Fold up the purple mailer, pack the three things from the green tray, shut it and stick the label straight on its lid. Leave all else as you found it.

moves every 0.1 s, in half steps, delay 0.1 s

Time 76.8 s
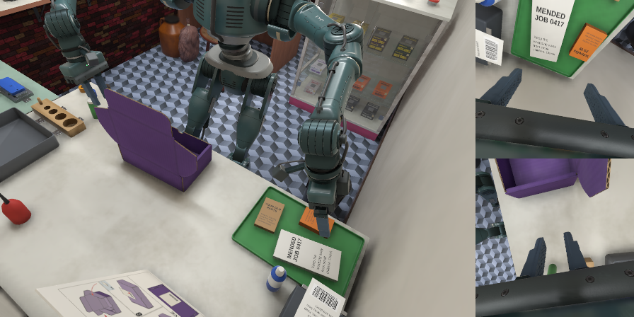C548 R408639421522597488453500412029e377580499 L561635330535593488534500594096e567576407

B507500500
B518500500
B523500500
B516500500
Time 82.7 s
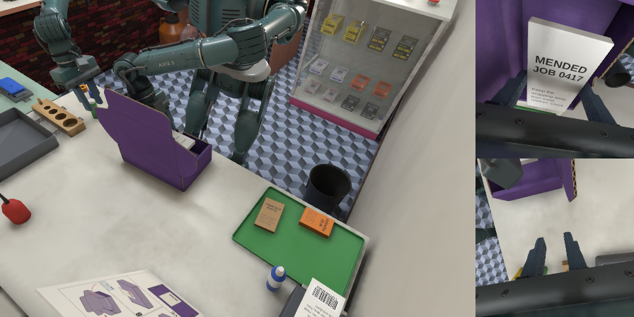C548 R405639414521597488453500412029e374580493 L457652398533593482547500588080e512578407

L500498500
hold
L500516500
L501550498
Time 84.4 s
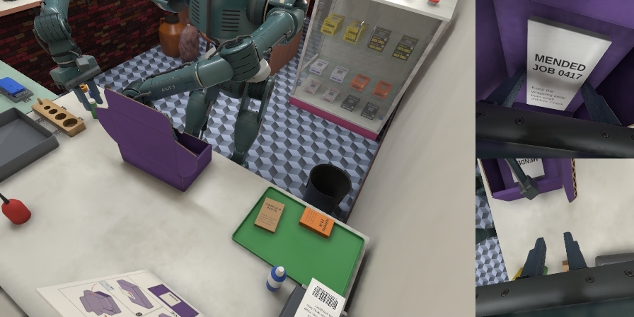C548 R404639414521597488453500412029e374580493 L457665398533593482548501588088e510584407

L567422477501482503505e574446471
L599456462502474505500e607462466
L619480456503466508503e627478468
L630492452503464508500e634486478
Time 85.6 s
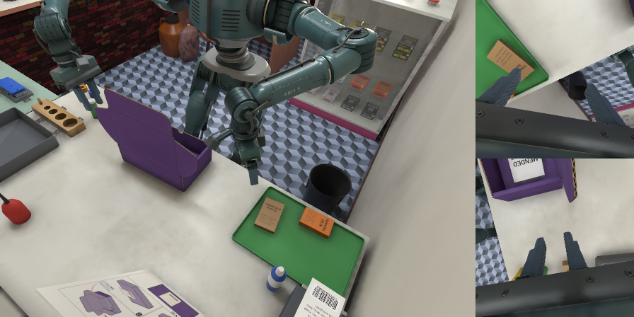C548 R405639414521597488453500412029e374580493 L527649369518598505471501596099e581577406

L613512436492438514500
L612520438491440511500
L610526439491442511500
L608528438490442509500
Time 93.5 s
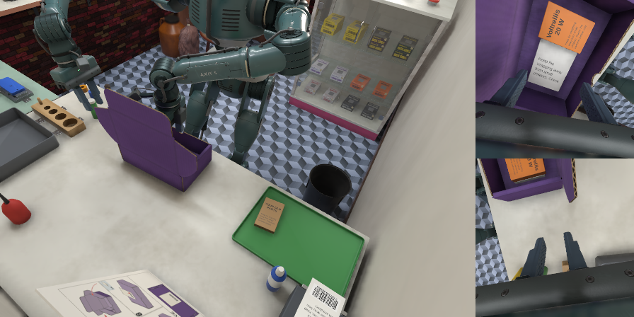C548 R405639414521597488453500412029e374580493 L469651394500600500529500596081e545576398

L619496452500470500500
L622496451500470500496e610498517
L623494449501466498500e601494524
L617494446501462498500e590498528
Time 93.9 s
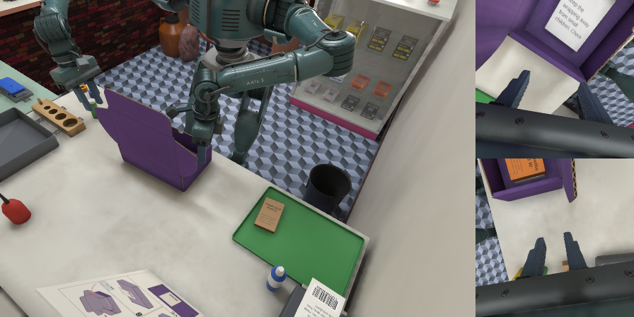C548 R405639414521597488453500412029e374580493 L495650383499600499507501600073e569576402

L609498440501450498500e575502528
L600500436500438500500
L583502436500430500500
L567506437502426501500
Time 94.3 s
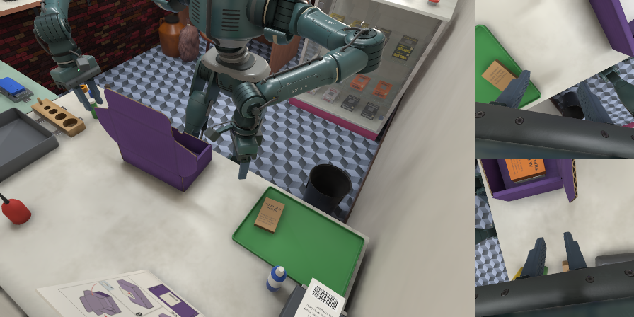C548 R405639414521597488453500412029e374580493 L517649370500600500467500594073e582577407

L558516438502424501500
L558528436501424498500e500506500
L557534435501426498500
L552532442498432499500
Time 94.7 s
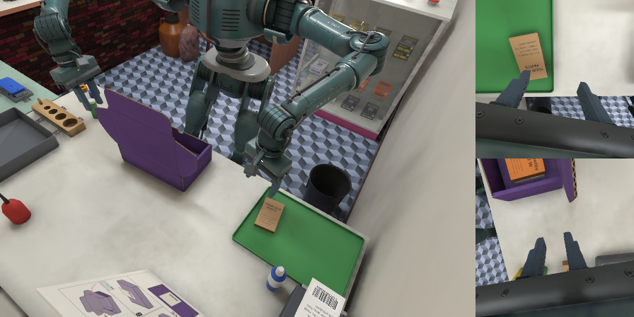C548 R405639414521597488453500412029e374580493 L530654357500600501422500562073e582580407

L534522462498456499500
hold
hold
L499498502
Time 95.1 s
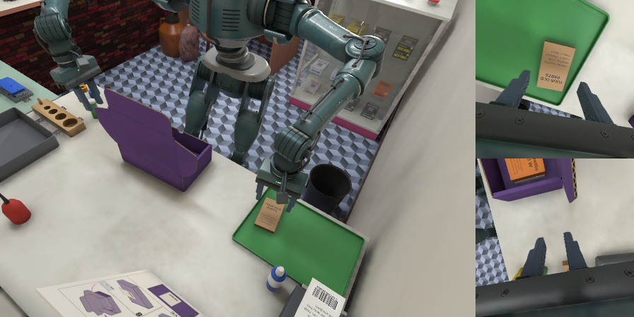C548 R405639414521597488453500412029e374580493 L536657350500600500408500540073e582581406

L502506501
L502536501
L500568500
L500578500
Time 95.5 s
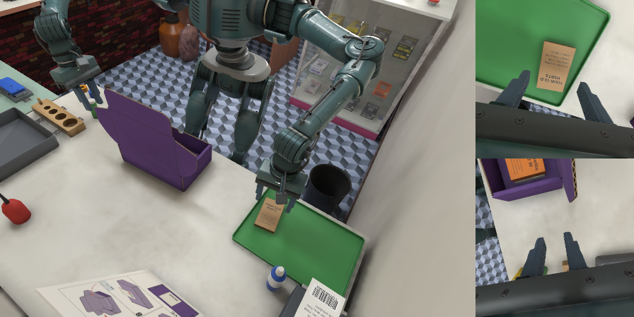C548 R405639414521597488453500412029e374580493 L536662351500600500408500540073e581584406

L500566500
L500536500
L500512500
hold
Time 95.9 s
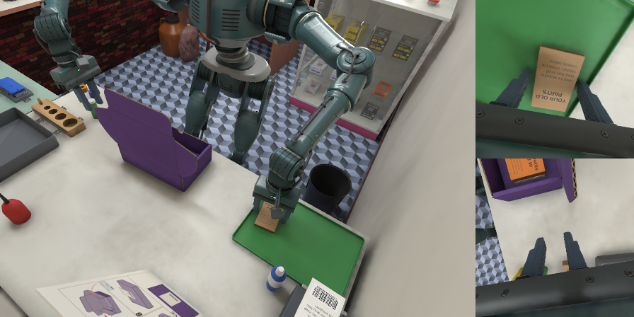C548 R405639414521597488453500412029e374580493 L536674351500600500408500540073e579588405

L500500500500500500473
hold
hold
hold
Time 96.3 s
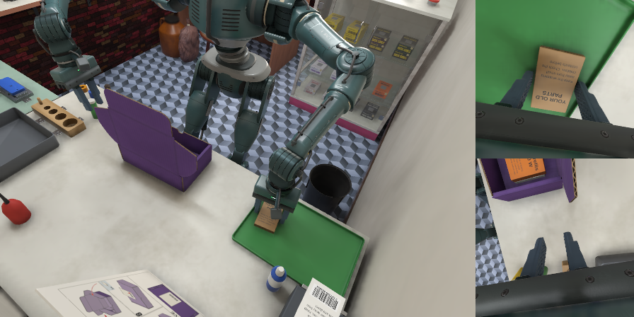C548 R405639414521597488453500412029e374580493 L536674351500600500409500540058e579588405

hold
hold
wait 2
L499460502e510478502
L496424505e518462510
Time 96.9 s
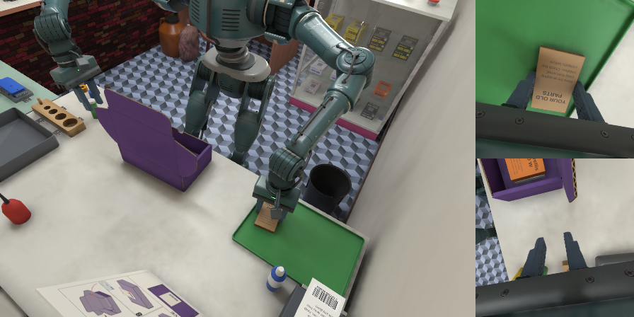C548 R405639414521597488453500412029e374580493 L536673351500600500409500540056e579587405

L483412519e518458510
L469426537502502501500
L447438556
L431452573500504500500
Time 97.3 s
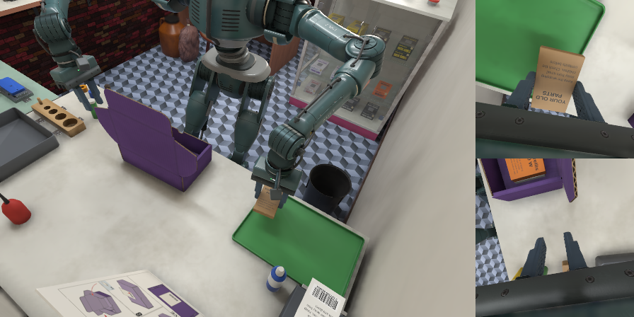C548 R404639414521597488453500412029e374581493 L531656356500600500409500541056e583579407

L418470582500506500500
L410488585502508501500e471482487
L401500577
L391504564502504501500
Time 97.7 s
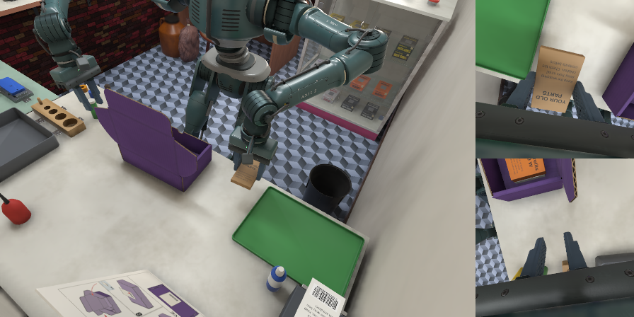C548 R405639414521597488453500412029e374580493 L514650373500600499411500545056e577576405

L387506553
L389504545502502501500e406492475
L394504539500502500500
L395504535
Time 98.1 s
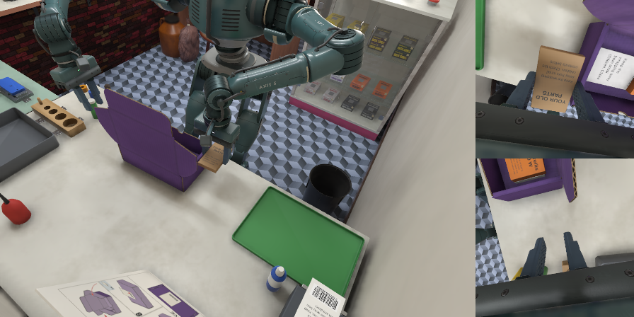C548 R405639414521597488453500412029e374580493 L490651384500600500411500546056e558575399

L397506536499502502500
L404504535
L440502522
L479500508
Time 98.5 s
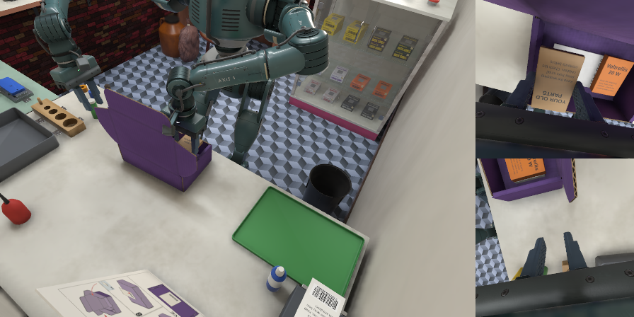C548 R404639414521597488453500412029e374580493 L469652392500600500412500547056e541577398

hold
hold
hold
hold
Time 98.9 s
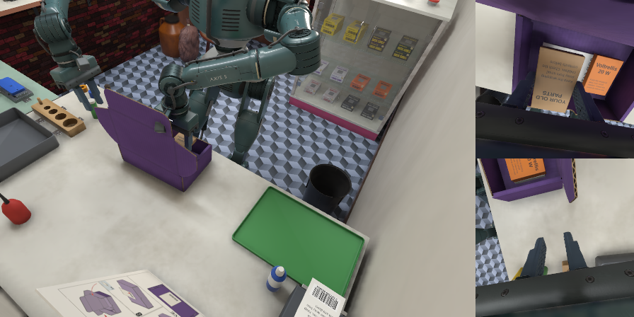C548 R404639414521597488453500412029e374580493 L469652392500600499412500547056e541577398

L500530500e494510499
L500560500e487522499
L498572499
L499562497500500500500
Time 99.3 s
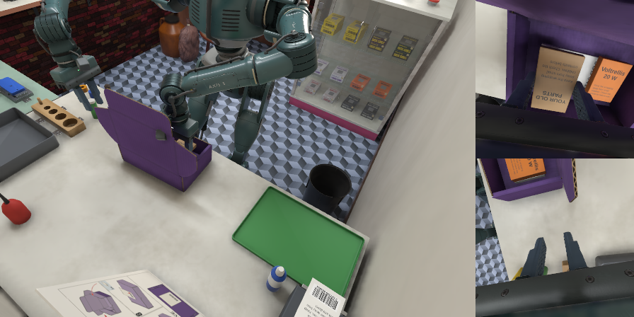C548 R404639414521597488453500412029e374581493 L468662392500600500412500547056e539581398

L500548500
L502534501500500500510
L500518500
L500506500
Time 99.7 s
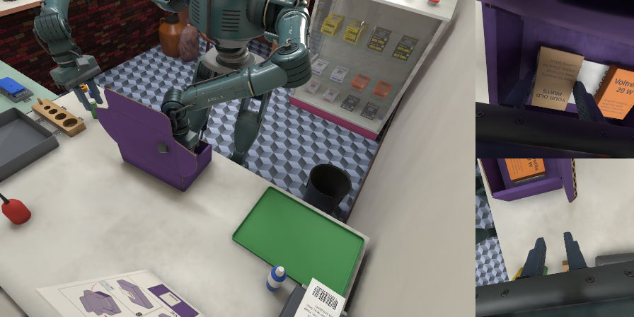C548 R404639414521597488453500412029e374581493 L469670392500600500412500547066e538586398

hold
hold
hold
R505490493 L500446500
R508480486 L501394498499502502496e522442501
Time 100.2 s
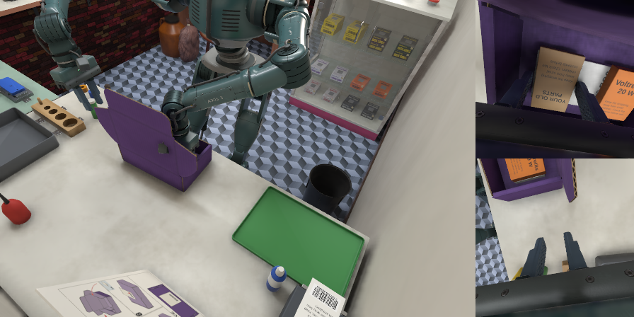C548 R405638414521597488453500412029e374580492 L469667392500600500412500547066e539584398

R512474483 L511384496498512506500e536434503
R511476485 L522408494494524508493
R509478484 L530436491493534510500
R512476483 L535452489492542514491
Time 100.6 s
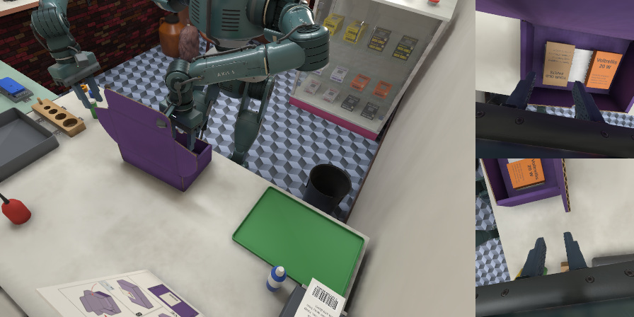C548 R407633410521597488453500412029e376578489 L472646390494600497420497561057e549573399

R510476482 L546458485488556519500
R511476485 L556454481485566524491
R511476485 L562452479484572526500
R511476485 L558450477484574528493e607510536
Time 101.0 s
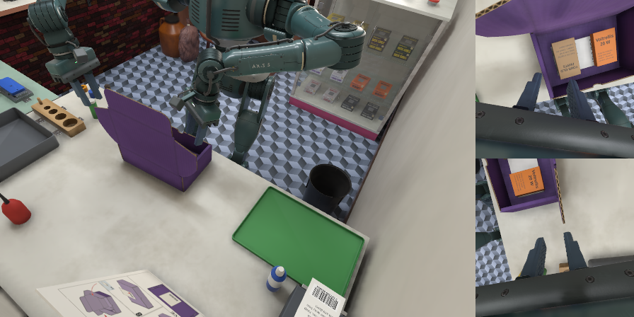C548 R409628407521597488453500412029e378576486 L483636387475597494456494590039e571574403

R510478482 L550454470485574529500
R509478484 L541462455488574528500
R509478484 L522476433493572525500
R509478484 L504486417498568525500
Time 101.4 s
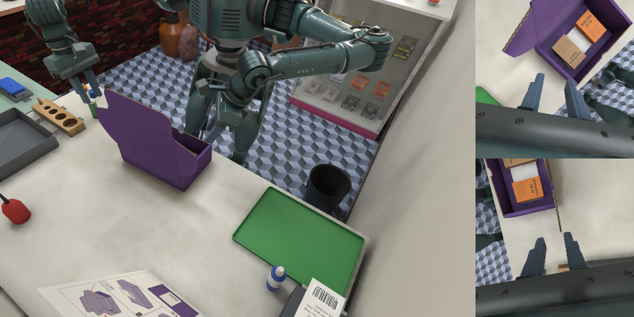C548 R411623404521597488453499412029e381574482 L492628377455589507510497599033e584579408

R509480484 L490494413499558522500
R508482486 L486500417501548518497
R507484490 L485502435503538514500
L491502466500520509500
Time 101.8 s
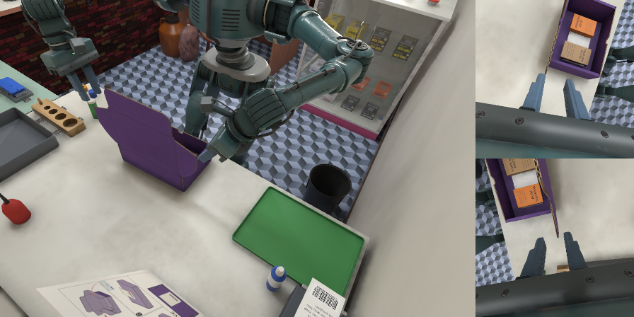C548 R413619401521597488453500412029e383573479 L489627360448581527545499589030e569584401

hold
L501500498498500499500
hold
hold
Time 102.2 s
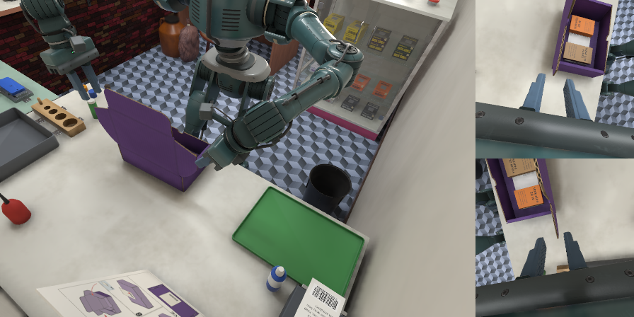C548 R413619400521597488453499412029e383572479 L489628359448581528548500588030e567584400

hold
hold
R506532496502502501500e503508493 L483526514500498500497e501502503
R512564492502504501493e503518493 L465552526500496500492
R517576490 L458560527
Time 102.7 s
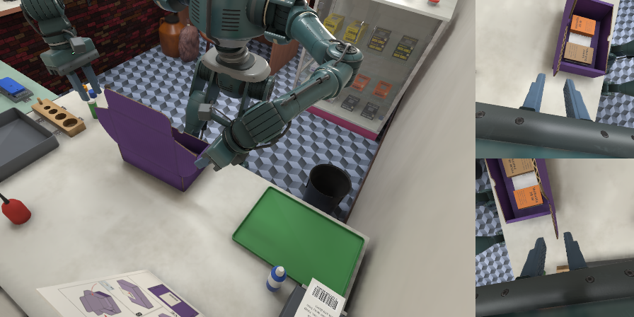C548 R414623400521597489452500412029e384574478 L487631361448581528547500588023e567585400

R515562491498502499484 L465552520500498500489
R510538498498506499500 L481532514500492500500
R505512504500512500487 L496512509500486500487
R504498506500516500500 L504500506499484502500
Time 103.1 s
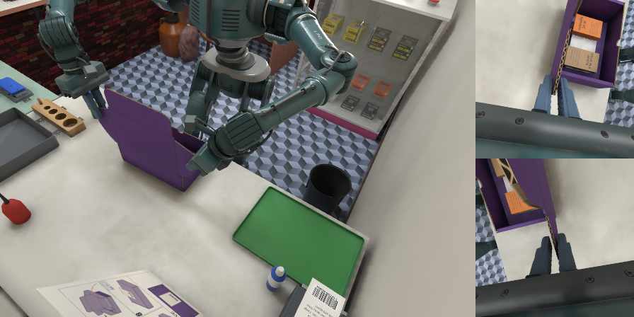C548 R416634399521597487449500414007e384578478 L480640365447581525543500590007e567588400

R504498506500520500500 L504498506500480500500
R507498509500536500500 L503498512500466500500
R513498515500552500500e491482516 L503498519500450500500e556476518
R518498514500558500500e495476511 L502498525499442502500
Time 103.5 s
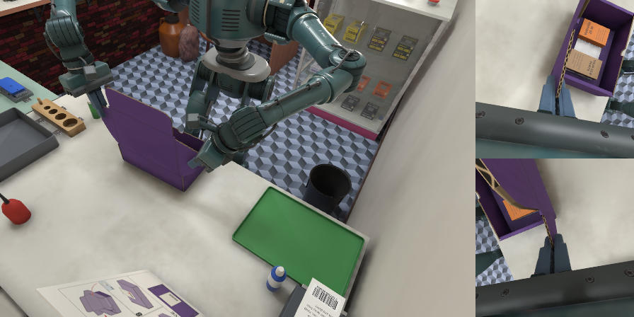C548 R418634400517597483432499427002e382576480 L481640367443581513523500597002e576586403

R520498513501560498500 L500498526502440501500
R521500511503560499500 L496498524502442501500
R522500510503560499500 L493500525502442501500
R523500508503560499500 L491498525502444501500
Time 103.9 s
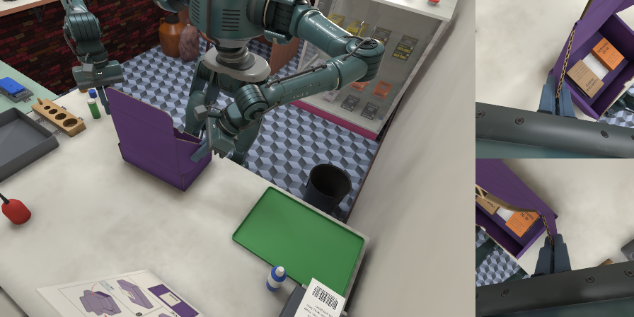C548 R421634403508597477407499464002e382573481 L482640372443581487478501598002e582580407

R524498504503558499500 L488500523502444501500
R524500500501558498500e523480477 L484500521502444501500
R525500498501558498500 L482500521502444501500
R526498496500558500500 L480500520502444501500
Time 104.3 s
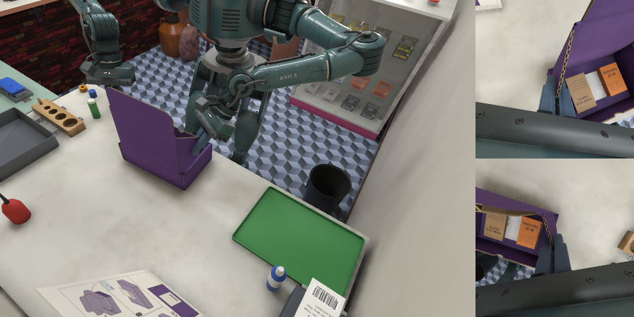C548 R426634404498597476400500507002e386569478 L480640376454581464439501579002e577579404

R527500494500556500500 L479500517502444501500
R526500491500552500500 L478500515502448501500e429496478
R523500493498546499500 L479502513500454500500
R520506504487526505500 L489508515491476507500
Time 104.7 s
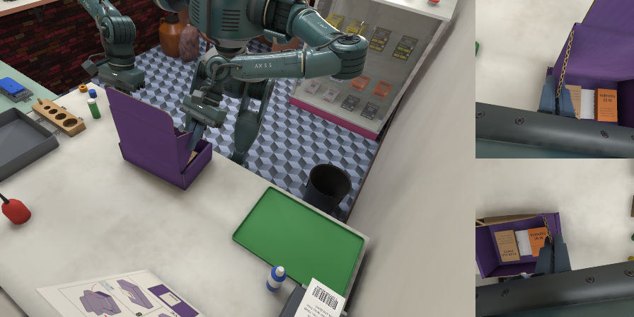C548 R430634403488597479412499547002e392567472 L477640379472580447412500547002e563578400

R517512516475502513500e496484509 L501514518477498514500
R518518523469492517500e493484512 L506520520469508515500
R517520525469494517500 L505522519469506515500
R518524523468496519500 L503524519469504517500
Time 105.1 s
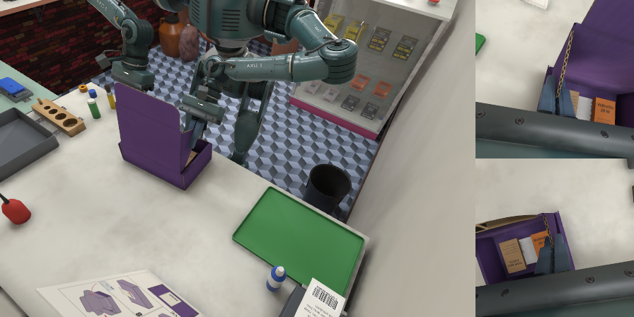C548 R432637407477590462415501553002e391564474 L478642382468566432409500542002e565585400

R519526521468496519500 L505526518469504517500
R517528521469496517500 L504528517469502517500e489548500
R516530518470496518500 L502528516469502515500
R515532515468496519500 L501530513469502515500
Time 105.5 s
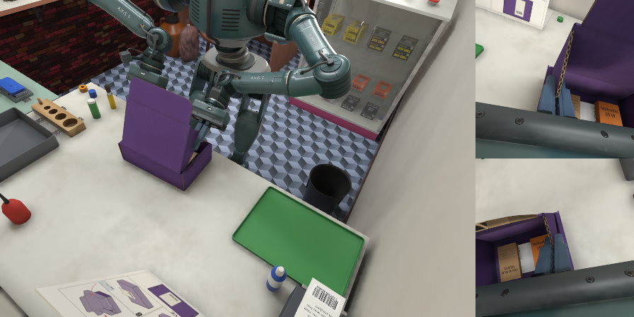C548 R435642412466573441415503552002e393568470 L479647385460541418410497543002e563595400

R514532513470496518500e534534462 L502530512469504515500
R512522507482496512500 L500522509481504509500
hold
R507504499
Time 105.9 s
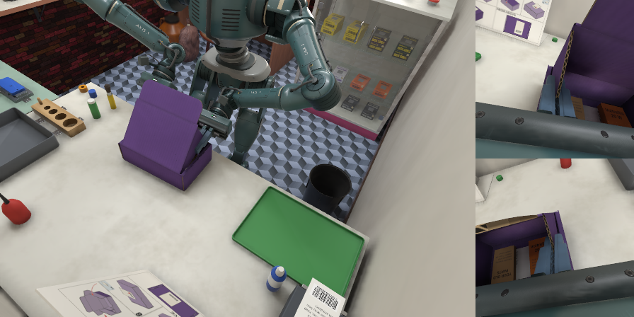C548 R436646414459556428414503551002e398573465 L480651387456521412410496544002e561603401

L497506503502502496500
hold
hold
R507502499503498499514
hold
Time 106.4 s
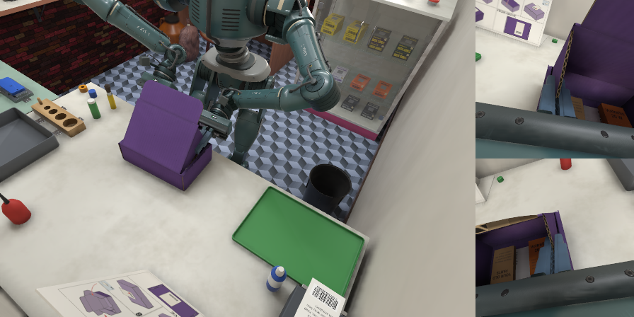C548 R437646414459557428414503551004e398573465 L480651387457521412410496544002e561603401

R505502498
R501502498502498501500
R501498503502498501503
R510478528502496501500
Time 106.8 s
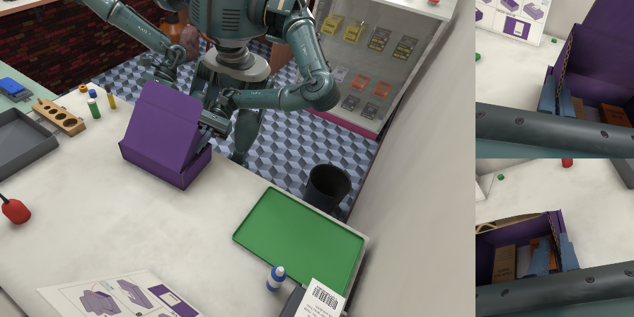C548 R437647414460558429414503550020e398573465 L480651387456521413410496544002e561603401

R514456558503492503500
R482454571513480510500e461442549
R444462567526464516511e429418598
R445456541535452520500e431404623
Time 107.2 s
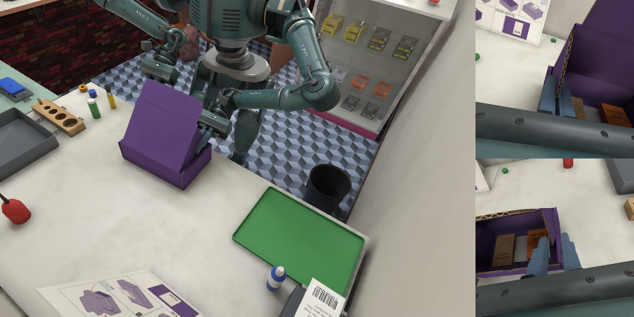C548 R434638427467562429407493536028e390562476 L480651387456521413411496545002e561603401

R471446511541444522512e463402615
R492440488542442523500
R501440478541444522511
R507442475539444521500
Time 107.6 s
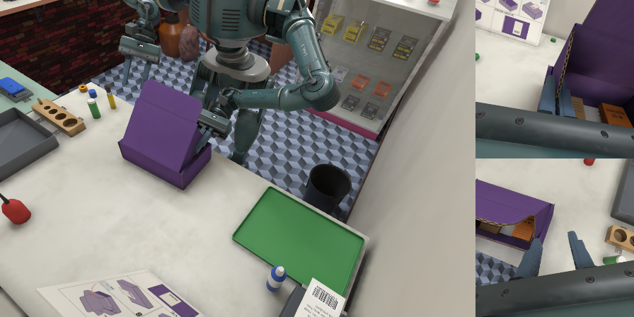C548 R430626427484578440404474491049e387543496 L480651387456521413411497545002e561603401

R514444469537446520500
R524448454537446520508
R538452434539444521500
R554462421541442522507
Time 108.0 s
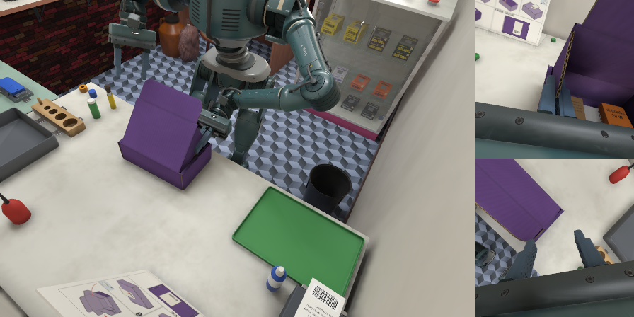C548 R435614417492591458421469448058e395536493 L480651387456521413411497545002e561603401

R571476413541442522500
R578502421533450519500
R582534437525462513500e587542405
R562540462514476508500e567532437
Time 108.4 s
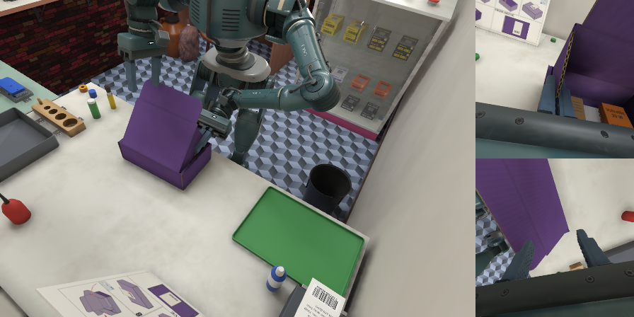C548 R451614401491598480449478416065e412543470 L480651387456521413411497545002e561603401

R530524482505490504500
hold
hold
hold
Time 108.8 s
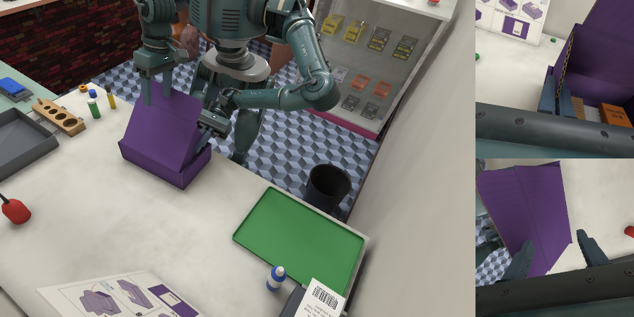C548 R455617399490598482454479414065e416545466 L480651387456521413411497545002e561603401

hold
hold
R498500499
hold
R498500499
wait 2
R507516514503500499500
R516532529506500496500
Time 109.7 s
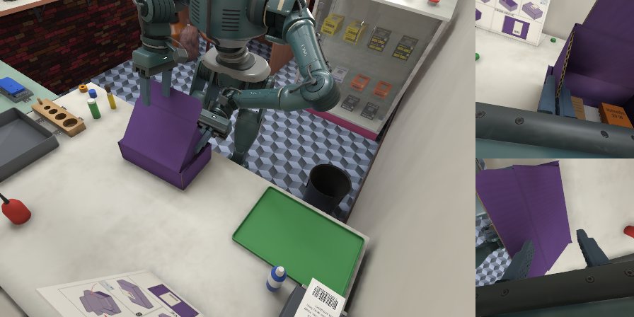C548 R455617399490598482454479414065e415546466 L480651387456521413411497545002e561603401

R517544531511500494500
R512550523515500491500
R507558514519500491500e498536480
R502562505519500491500e501542477
